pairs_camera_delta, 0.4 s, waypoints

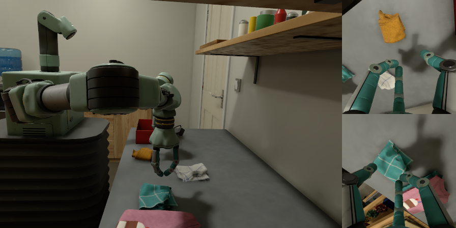R -25 185 753, -4 98 20, 38 20 -90, 38, tips 0 -61 146, 9 5 146, -9 5 147. L -46 90 1102, -4 98 20, -14 -21 97, 37, tips 0 60 146, 9 -5 147, -9 -5 147. Base. Camera 443, 4 -98 -20

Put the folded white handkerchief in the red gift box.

R: position x=-16 y=+6 z=+4 rotation rx=+1.2 ry=-28.3 rz=-5.6 grip=+1 thumb thumb_x=+0 thumb_y=+0 thumb_z=+0 index index_x=+0 index_y=+0 index_z=+1 middle middle_x=+0 middle_y=+0 middle_z=+0 | L: position x=+61 y=+33 z=-58 rotation rx=+0.0 ry=-1.9 rz=-0.4 grip=+1 thumb thumb_x=+0 thumb_y=-1 thumb_z=+0 index index_x=+0 index_y=+0 index_z=+0 middle middle_x=-1 middle_y=+0 middle_z=+1 | base forward=+0 left=+0 turn_left=+0.0
